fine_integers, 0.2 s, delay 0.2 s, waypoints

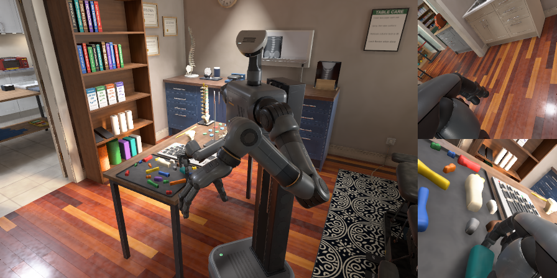R 299 -383 26, 1 -2 -100, 15 -99 2, 33, tips 17 11 124, 26 78 125, 6 44 75, -13 40 67. L 422 455 399, 0 0 -100, -100 0 0, 96, tips 17 13 122, 29 -106 123, 6 -107 125, -18 -107 121. Base. Camera 586 1006 833, -28 -87 -39, -95 31 -1
29912,-38281,2561,31088,2295,75,3331,1653,1121,12363,2636,7798,12527,560,4407,7497,-1310,4022,6670,42168,45465,39875,-22244,22179,-6,9600,1687,1266,12195,2906,-10600,12348,560,-10692,12459,-1799,-10702,12099,0,0,0

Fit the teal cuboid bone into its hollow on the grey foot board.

29870,-38327,3220,31103,2141,83,1728,1789,2749,12199,2527,6148,12186,560,4413,7055,-1312,4024,6287,42181,45453,39904,-22216,22217,0,9600,1685,1263,12196,2906,-10597,12349,560,-10689,12459,-1799,-10703,12099,-34,0,0
